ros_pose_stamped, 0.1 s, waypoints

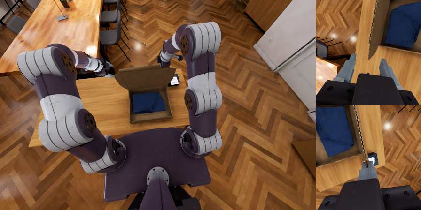R 592 -122 445, 42 9 -90, 91 0 42, 3. L 582 222 453, 48 -26 -84, -87 0 -50, 60. Base. Camera 6 -8 1010, 45 -7 -89, -14 -99 0
right_pose: {position: {x: 0.5920, y: -0.1218, z: 0.4449}, orientation: {x: 0.682, y: 0.697, z: 0.184, w: 0.123}}
right_gripper: {position: 0.0025}
left_pose: {position: {x: 0.5817, y: 0.2219, z: 0.4527}, orientation: {x: -0.652, y: 0.703, z: -0.269, w: 0.090}}
left_gripper: {position: 0.0602}
base: {forward: 0.0000, left: 0.0000, turn_left: 0.000}

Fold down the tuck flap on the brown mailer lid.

right_pose: {position: {x: 0.5981, y: -0.1209, z: 0.4447}, orientation: {x: 0.667, y: 0.685, z: 0.239, w: 0.172}}
right_gripper: {position: 0.0041}
left_pose: {position: {x: 0.5813, y: 0.2228, z: 0.4521}, orientation: {x: -0.654, y: 0.703, z: -0.266, w: 0.088}}
base: {forward: 0.0003, left: 0.0000, turn_left: 0.000}
